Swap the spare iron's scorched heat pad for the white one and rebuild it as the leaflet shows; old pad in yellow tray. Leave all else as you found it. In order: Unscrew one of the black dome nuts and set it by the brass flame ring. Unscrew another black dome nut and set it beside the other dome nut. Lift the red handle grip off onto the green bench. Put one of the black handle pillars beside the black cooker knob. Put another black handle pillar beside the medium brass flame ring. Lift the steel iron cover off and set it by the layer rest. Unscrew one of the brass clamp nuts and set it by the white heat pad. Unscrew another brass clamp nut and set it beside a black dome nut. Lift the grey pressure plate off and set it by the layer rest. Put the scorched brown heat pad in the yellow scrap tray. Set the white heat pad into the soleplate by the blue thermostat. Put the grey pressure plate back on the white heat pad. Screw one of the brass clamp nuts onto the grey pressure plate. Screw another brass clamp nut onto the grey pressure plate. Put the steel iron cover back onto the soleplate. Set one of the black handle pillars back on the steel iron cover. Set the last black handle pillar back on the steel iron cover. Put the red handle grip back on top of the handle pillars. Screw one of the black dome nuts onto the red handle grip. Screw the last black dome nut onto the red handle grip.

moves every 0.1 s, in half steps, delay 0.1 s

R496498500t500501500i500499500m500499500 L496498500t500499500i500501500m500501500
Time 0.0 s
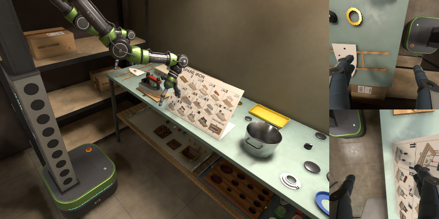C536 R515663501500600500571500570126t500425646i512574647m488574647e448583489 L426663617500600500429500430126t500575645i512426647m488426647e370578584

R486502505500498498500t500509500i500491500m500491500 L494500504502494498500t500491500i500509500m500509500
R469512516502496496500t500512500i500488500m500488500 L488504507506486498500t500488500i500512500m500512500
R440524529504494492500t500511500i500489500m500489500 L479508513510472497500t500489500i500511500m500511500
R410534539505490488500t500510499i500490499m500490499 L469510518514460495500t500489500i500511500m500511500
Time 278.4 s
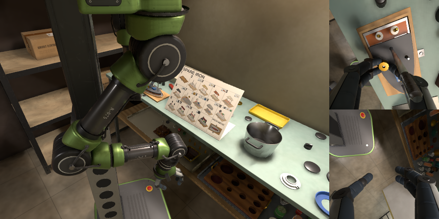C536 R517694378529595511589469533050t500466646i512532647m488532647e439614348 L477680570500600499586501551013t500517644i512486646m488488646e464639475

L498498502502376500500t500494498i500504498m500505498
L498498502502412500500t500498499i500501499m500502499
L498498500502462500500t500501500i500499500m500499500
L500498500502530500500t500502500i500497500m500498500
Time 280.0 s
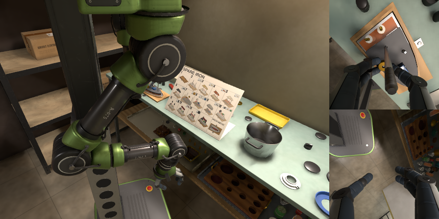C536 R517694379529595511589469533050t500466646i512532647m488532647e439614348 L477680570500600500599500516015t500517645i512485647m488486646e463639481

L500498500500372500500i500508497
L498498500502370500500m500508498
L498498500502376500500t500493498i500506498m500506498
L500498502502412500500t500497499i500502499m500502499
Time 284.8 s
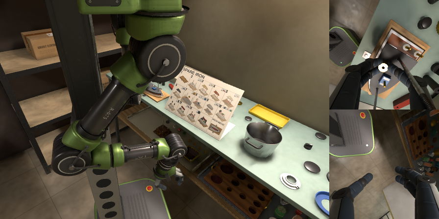C536 R517694378529595511589469533050t500466646i512532647m488532647e439614348 L477679570500600500535500594011t500516644i512489646m488486647e463638470

Lm500511496
hold
hold
hold
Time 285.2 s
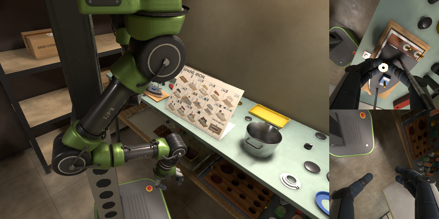C536 R517694378529595511589469533050t500466646i512532647m488532647e439614348 L477679570500600500535500594012t500516644i512488645m488486647e463638470

hold
hold
L500500500
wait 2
L500482500
L500462500
L500430500
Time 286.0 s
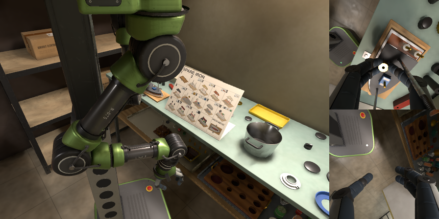C536 R517694378529595511589469533050t500466646i512532647m488532647e439614348 L477679570500600499535501594012t500516644i512488645m488486647e463638470

L500408498
L500390498
L498388500
L492402506t500492498m500512495
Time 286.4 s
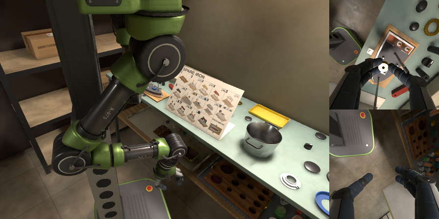C536 R517694379529595511589469533050t500466646i512532647m488532647e439614348 L477662571500600500535500594012t500516644i512488645m488486647e464639476

L481426513t500491497i500503499m500514494
L465464526t500489496i500504499m500515494
L448498537i500505499
L433534547t500493497i500501500m500512495
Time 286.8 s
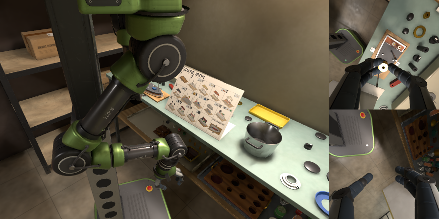C536 R517694379529595511589469533050t500466646i512532647m488532647e439614348 L473651574500600500535500594011t500516644i512489645m488486647e464638484

L425560552
L425580552500502500500
L427590550t500491497i500503499m500513495
L433594547t500490496m500514494
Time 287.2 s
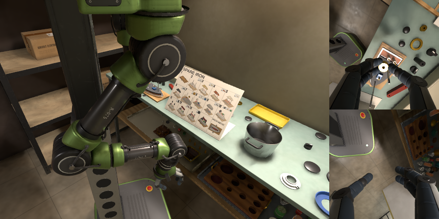C536 R517694379529595511589469533050t500466646i512532647m488532647e439614348 L460661583500600499536501593012t500516644i512488646m488486647e462638488

L438598543t500489496i500505498m500515494
L444596537
L454590532
L469572520
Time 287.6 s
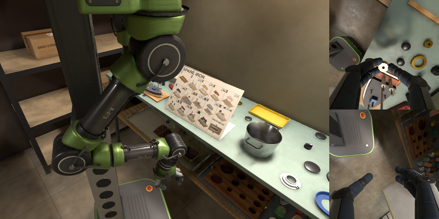C536 R517694379529595511589469533050t500466646i512532647m488532647e439614348 L449678590501600499536501593011t500516644i512489646m488486647e460637492

L481552511
L492528504
Lt500493498i500501500m500512495
hold
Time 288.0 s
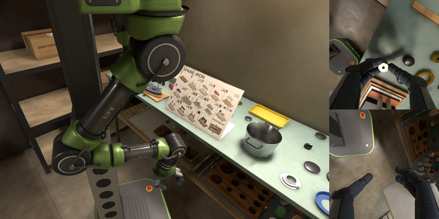C536 R517694379529595511589469533050t500466646i512532647m488532647e439614348 L446687593500600499536501593011t500516644i512489646m488486647e460637493

hold
hold
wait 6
L500504498
L500510498
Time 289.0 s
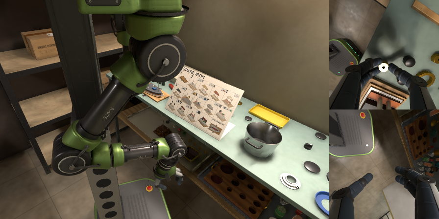C536 R517694379529595511589469533050t500466646i512532647m488532647e439614348 L446687592500600499536501593012t500516645i512488646m488487646e460637493

L500514498502502500500
L500514500t500494498m500509496
Lt500498500i500501500m500503499
Lt500501500i500499500m500499500
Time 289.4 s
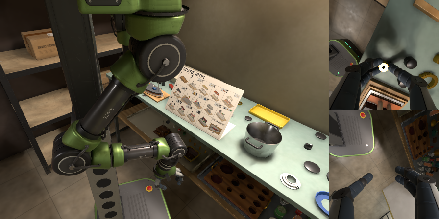C536 R517694379529595511589469533050t500466646i512532647m488532647e439614348 L446690593500600500537500593012t500516645i512488646m488486646e460637492

Lt500502500i500498500m500498500
Lt500503500i500496500m500497500
Lt500504500i500495500m500496500
Lt500507500i500491500m500492500
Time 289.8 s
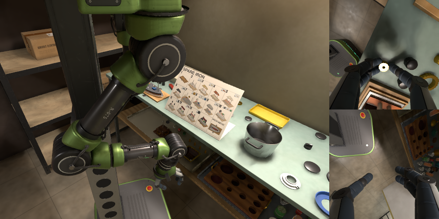C536 R517694379529595511589469533050t500466646i512532647m488532647e439614348 L446690593500600500537500593018t500519645i512486646m488484647e460637492

Lt500504500m500494500
hold
hold
L500480498
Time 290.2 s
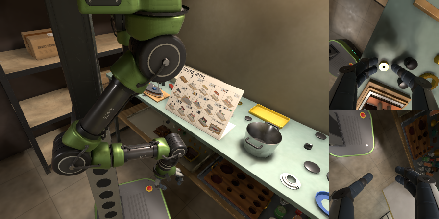C536 R517694379529595511589469533050t500466646i512532647m488532647e439614348 L446690593500600500537500593029t500524645i512478646m488477647e460637492

L502458498
L506424494500502500500
L516398491500504500500t500505501i500495501m500495500
L533382482500510500500t500513501i500487501m500487500
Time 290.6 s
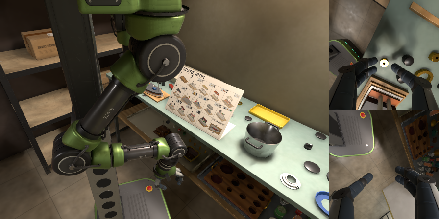C536 R517694379529595511589469533050t500466646i512532647m488532647e439614348 L446682592500600500538500593030t500524645i512477646m488477647e460637493

L549380473500514500500t500521500i500479500m500479500
L564388463498520500500t500526500i500474500m500474500
L576396456498526500500t500524499i500475499m500475499
L591410451498530500500m500483499
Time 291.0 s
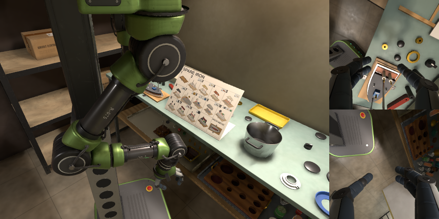C536 R517694379529595511589469533050t500466646i512532647m488532647e439614348 L455661588500600500546500589074t500547646i512455647m488455647e461637493

L601428445500532500500
L605458443500534500500t500503500
L601490443498532498500i500499500m500499500
L589534451498528498500
